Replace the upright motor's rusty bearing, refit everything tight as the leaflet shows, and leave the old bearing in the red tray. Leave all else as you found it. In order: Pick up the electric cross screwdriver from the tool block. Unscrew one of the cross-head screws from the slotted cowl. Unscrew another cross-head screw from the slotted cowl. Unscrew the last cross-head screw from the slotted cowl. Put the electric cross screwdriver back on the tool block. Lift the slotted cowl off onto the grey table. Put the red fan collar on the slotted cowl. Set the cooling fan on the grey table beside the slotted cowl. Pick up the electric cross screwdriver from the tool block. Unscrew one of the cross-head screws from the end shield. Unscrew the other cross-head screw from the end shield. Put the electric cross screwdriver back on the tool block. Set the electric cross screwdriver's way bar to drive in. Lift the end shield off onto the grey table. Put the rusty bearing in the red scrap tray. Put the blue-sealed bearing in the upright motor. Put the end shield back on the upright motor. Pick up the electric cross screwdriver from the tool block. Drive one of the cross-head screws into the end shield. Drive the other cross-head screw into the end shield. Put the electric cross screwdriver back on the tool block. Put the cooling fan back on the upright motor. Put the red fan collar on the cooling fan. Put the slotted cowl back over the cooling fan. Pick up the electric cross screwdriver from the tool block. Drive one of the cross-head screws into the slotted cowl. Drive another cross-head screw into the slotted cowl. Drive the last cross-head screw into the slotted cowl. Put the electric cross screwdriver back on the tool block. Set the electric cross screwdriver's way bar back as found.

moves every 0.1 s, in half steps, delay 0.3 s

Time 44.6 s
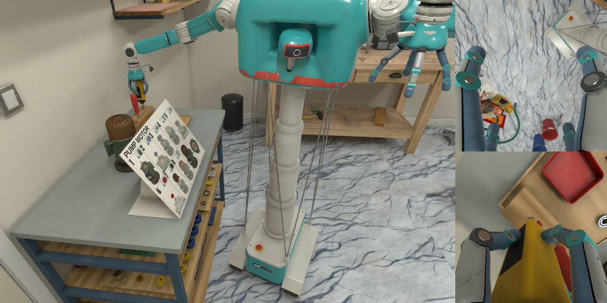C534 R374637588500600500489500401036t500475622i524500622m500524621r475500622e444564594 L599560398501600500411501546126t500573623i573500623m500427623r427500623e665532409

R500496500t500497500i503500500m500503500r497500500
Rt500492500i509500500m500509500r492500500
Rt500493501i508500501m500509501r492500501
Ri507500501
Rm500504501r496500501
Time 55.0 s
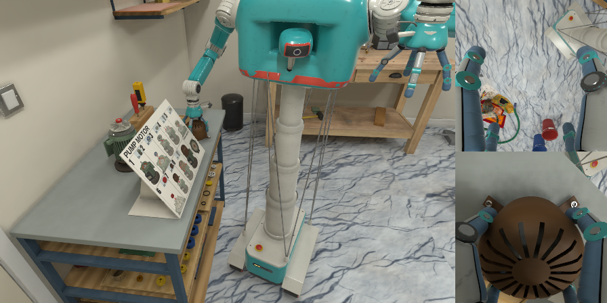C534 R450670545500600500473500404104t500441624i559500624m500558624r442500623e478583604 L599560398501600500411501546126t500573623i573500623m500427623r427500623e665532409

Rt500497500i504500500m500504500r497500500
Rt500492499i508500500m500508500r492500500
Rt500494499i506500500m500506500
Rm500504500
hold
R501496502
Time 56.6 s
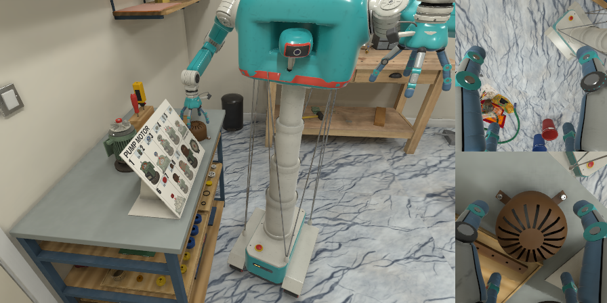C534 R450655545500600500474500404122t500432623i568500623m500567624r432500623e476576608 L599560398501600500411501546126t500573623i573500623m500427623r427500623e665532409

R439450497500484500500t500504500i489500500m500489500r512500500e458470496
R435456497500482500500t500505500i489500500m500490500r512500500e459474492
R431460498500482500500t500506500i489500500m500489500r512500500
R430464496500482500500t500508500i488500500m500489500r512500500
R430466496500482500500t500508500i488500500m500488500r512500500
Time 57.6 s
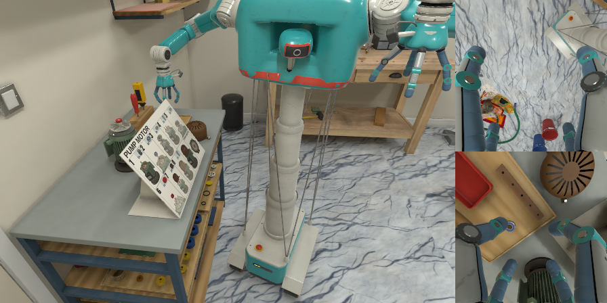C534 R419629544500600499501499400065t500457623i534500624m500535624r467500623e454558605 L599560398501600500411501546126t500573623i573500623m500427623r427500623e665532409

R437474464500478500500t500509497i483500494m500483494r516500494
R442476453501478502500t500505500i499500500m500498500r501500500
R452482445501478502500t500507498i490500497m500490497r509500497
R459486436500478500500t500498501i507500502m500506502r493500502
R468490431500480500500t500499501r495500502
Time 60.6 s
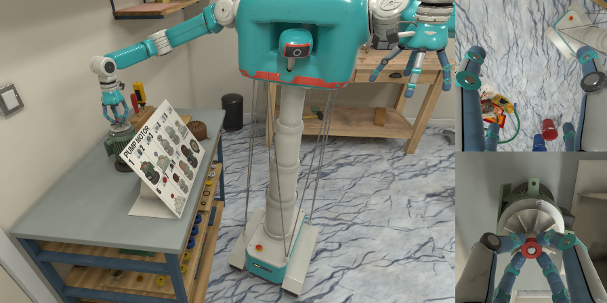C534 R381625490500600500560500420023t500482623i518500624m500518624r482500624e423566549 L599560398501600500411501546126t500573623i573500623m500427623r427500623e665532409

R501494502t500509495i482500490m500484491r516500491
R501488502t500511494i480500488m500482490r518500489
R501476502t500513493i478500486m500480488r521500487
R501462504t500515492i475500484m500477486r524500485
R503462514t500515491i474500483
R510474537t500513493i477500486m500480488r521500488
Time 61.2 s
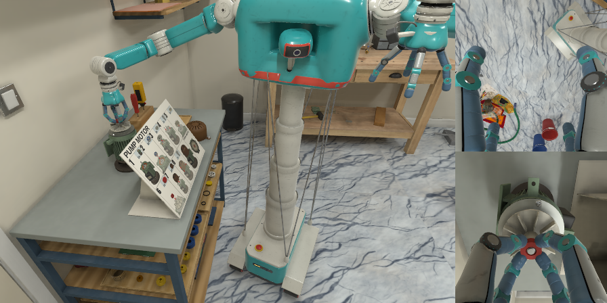C534 R381625490500600500561500420019t500484621i515500622m500516622r484500622e423566550 L599560398501600500411501546126t500573623i573500623m500427623r427500623e665532409

R517486562t500509495i481500490m500484492r517500491
R524494587
R529496600e526472599
R531498606i481500489
R530500604
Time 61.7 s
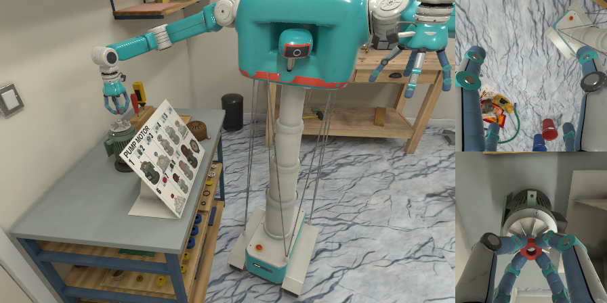C534 R383618498500600500560500420018t500485621i515500622m500516621r484500622e423561558 L599560398501600500411501546126t500573623i573500623m500427623r427500623e665532409

R534504603
R543508597
R557516590
R571524580
R584530560
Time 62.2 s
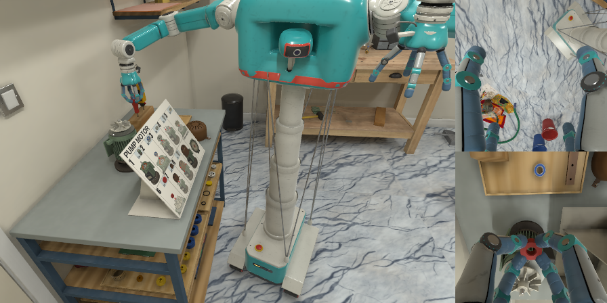C534 R391619525500600500561500420018t500485621i515500622m500516622r484500622e432551584 L599560398501600500411501546126t500573623i573500623m500427623r427500623e665532409

R591534538
R596538522
R596540511500500500500
R596542507
R598544506
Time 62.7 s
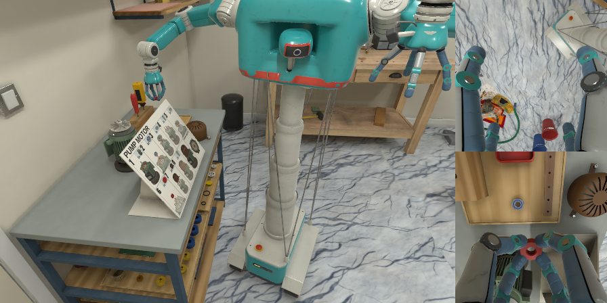C534 R411626543500600500560500420018t500484621i515500622m500516622r484500622e447550602 L599560398501600500411501546126t500573623i573500623m500427623r427500623e665532409

R596546507
R592552506
R574566504i480500488r516500491
R555576503e540562498
R532570501
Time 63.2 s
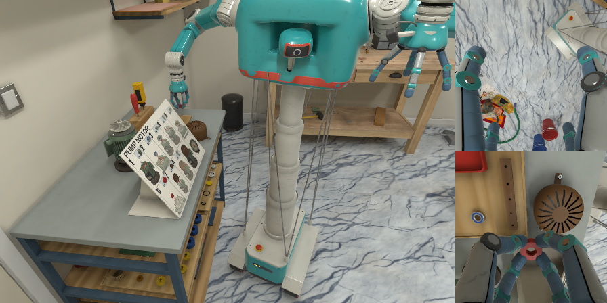C534 R437638545500600500561500420018t500484621i515500622m500516622r484500622e458556609 L599560398501600500411501546126t500573623i573500623m500427623r427500623e665532409

R513556501t500507497i485500492m500488494r513500494
R503538501t500502499i495500498m500496498r505500498
R500522500t500499500i501500500m500501500r499500500
R500510500t500498500i502500500m500502500r498500500
Rt500497500i503500500m500503500r497500500
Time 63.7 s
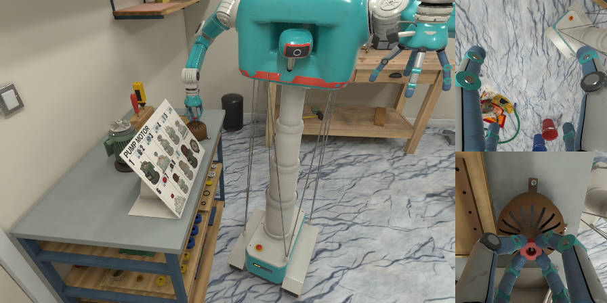C534 R450657546500600500561500421018t500484621i515500622m500516622r484500622e467569608 L599560398501600500411501546126t500573623i573500623m500427623r427500623e665532409

Rt500496500i504500500m500504500r496500500
Rt500495500i507500500m500505500r495500500
Rt500495501m500505501r495500501
hold
R501492502
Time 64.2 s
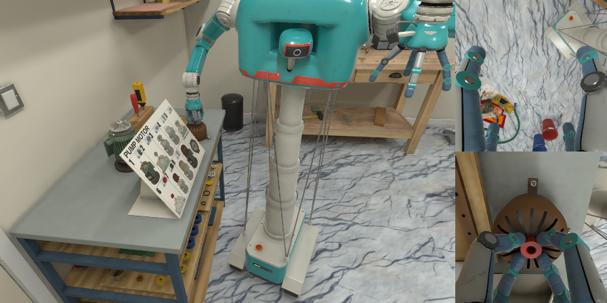C534 R450660546500600500561500421025t500481622i519500623m500519622r481500622e467571607 L599560398501600500411501546126t500573623i573500623m500427623r427500623e665532409

R499478503t500498500r498500500
R494458500t500499500m500501500r499500500
R480432499
R463418497
R443418496e467446502
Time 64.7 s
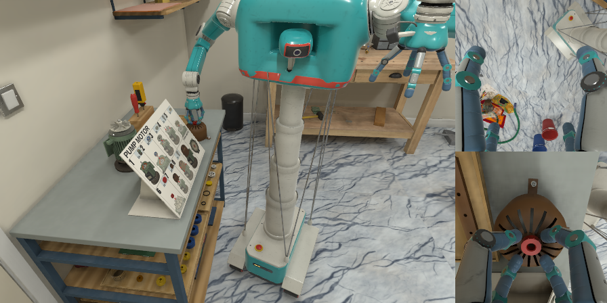C534 R450658546500600500561500421035t500476623i524500623m500524623r476500623e467570608 L599560398501600500411501546126t500573623i573500623m500427623r427500623e665532409

R424426496
R411440497
R404448495
R399450493
R400452490
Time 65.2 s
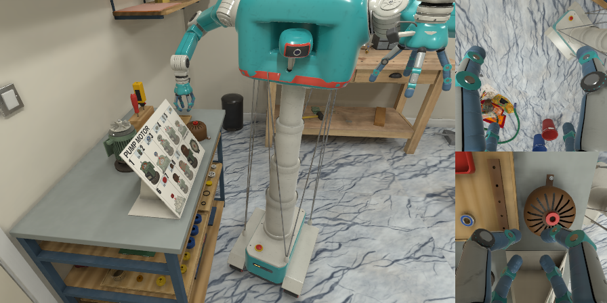C534 R438638545500600500561500420036t500475623i525500623m500525623r475500623e458556609 L599560398501600500411501546126t500573623i573500623m500427623r427500623e665532409

R403454487
R405456476
R411462456
R421472438t500501500i499500500m500498500r502500500
R433480418t500505498i493500497m500492497r508500497e438508421
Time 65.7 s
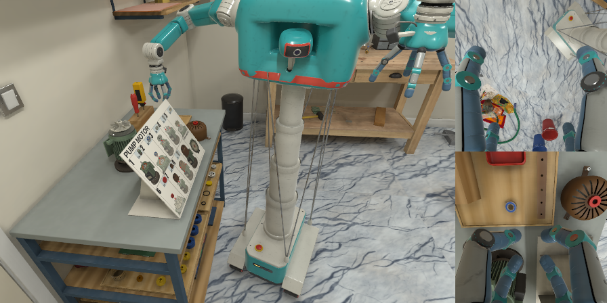C534 R411625543500600500561500420036t500475623i525500623m500525623r475500623e447548602 L599560398501600500411501546126t500573623i573500623m500427623r427500623e665532409

R446486407t500501500i498500500m500498500r502500500e446520418
R460490400t500505498i492500497m500492497r508500497e453530415
R468496397t500499501i501500501m500501501r499500501e460540410
R471498393t500498501i503500501m500503501r497500501e466546404
R471498395t500497502i505500502m500505502e474544401
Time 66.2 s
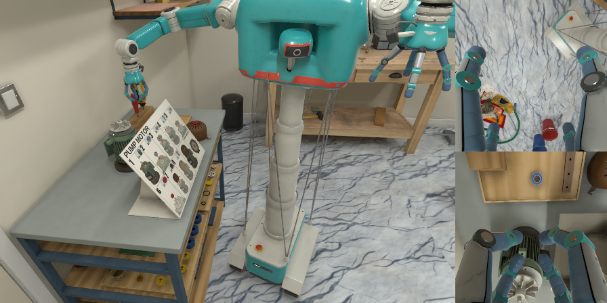C534 R391619525500600500560500420029t500478622i521500621m500520622r480500622e431549583 L599560398501600500411501546126t500573623i573500623m500427623r427500623e665532409

R474498403e481538404
R481504422
R489514455
R495516481
hold
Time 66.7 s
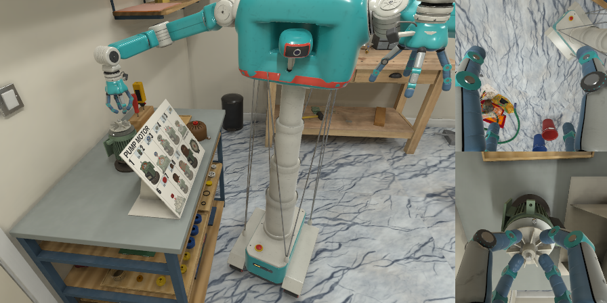C534 R382619497500600500560500420033t500476623i523500623m500523623r477500623e422560557 L599560398501600500411501546126t500573623i573500623m500427623r427500623e665532409

R500500500
hold
hold
R503510501
R503522501t500505500i497500500m500496500r503500500
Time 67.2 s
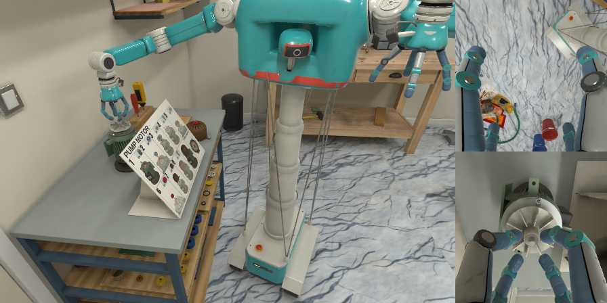C534 R381622490500600500560500420034t500476623i524500623m500523623r477500623e422563550 L599560398501600500411501546126t500573623i573500623m500427623r427500623e665532409

R501530502i490500500r509500500
R501526502t500506500m500495500r504500500
R501516502t500506500i495500500m500495500r504500500
Rt500505500i497500500m500495500r504500500
Rt500502500i499500500m500497500r502500501
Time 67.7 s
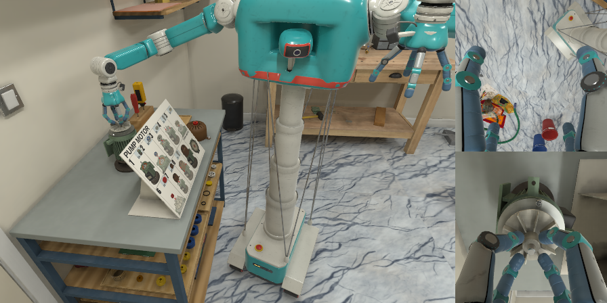C534 R381627490500600500560500420027t500480623i519500623m500520623r481500623e422565550 L599560398501600500411501546126t500573623i573500623m500427623r427500623e665532409

R501502502499500498500t500508495i488500494m500488494r511500495
Rt500515491i478500487m500479487r519500488
Rt500515491i477500486m500479487r520500487
R503498501t500513493i479500488m500483490r518500489
R501490502t500514492i479500487m500482489r519500488
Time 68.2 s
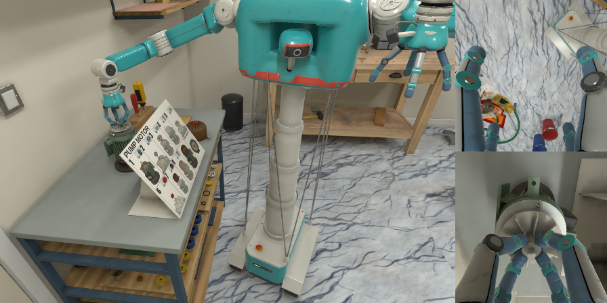C534 R381628490500600500560500420017t500485623i515500622m500516623r485500623e423566549 L599560398501600500411501546126t500573623i573500623m500427623r427500623e665532409

R500478500i478500487m500481489r520500488
R500464500
R501452502i477500486r521500488
R503444507
R506444521
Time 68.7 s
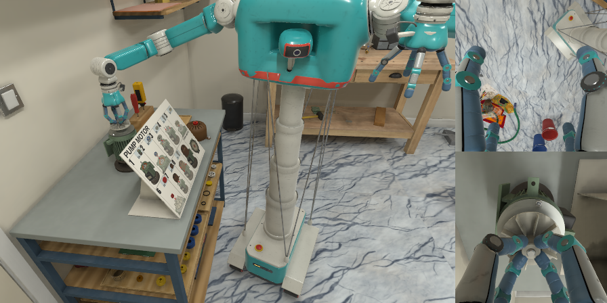C534 R381626490500600500560500420015t500486622i514500622m500515622r485500622e423566550 L599560398501600500411501546126t500573623i573500623m500427623r427500623e665532409

R513464551
R521486578
R528498596
R530498604
R530498604
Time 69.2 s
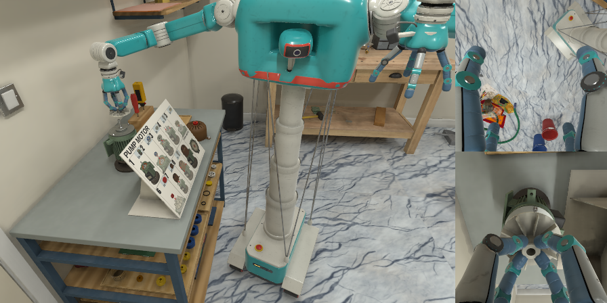C534 R383614498500600500560500420015t500486622i514500622m500515622r485500622e422559557 L599560398501600500411501546126t500573623i573500623m500427623r427500623e665532409

R531500606
R537506606
R545512603
R552518598i478499486m501482490r521499488
R560520591i478499486m501482490r521499488
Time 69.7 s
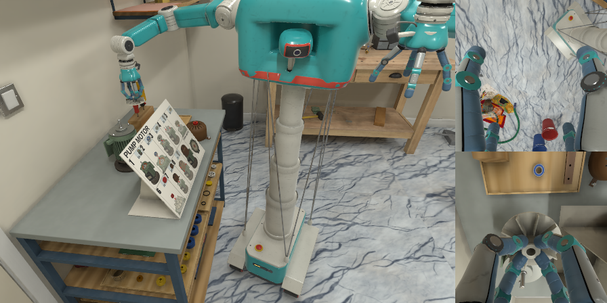C534 R391615525500600499560499420015t500486622i514500622m500515622r485500622e430547582 L599560398501600500411501546126t500573623i573500623m500427623r427500623e665532409

R567526582i477499486m501482490r521499488e577528569
R575532574503500501500i477499486m501482490r521499487e593556566
R578536565i477499486m501482490r521499487e604574555
R583540561i477498486m501482490r521498487e612578541
R584542558500502500500i477498486m501482490r521498487e620576530
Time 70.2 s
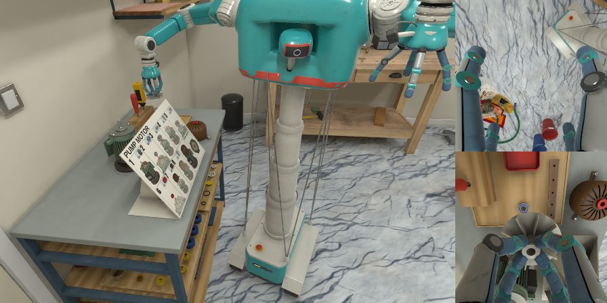C534 R407621549500600499561499420015t500486622i514500622m500515622r485500622e448548603 L599560398501600500411501546126t500573623i573500623m500427623r427500623e665533409

R583542556i477498485m501482490r521498487e629570518
R583540556i477498485m501482490r521498487e634564505
R583542556502500499500i477498485m501482490r521498487e636556492
R581548555i477498485m501482490r521498487e635554477
R574556549i477498485m501482490r521498487e626552461
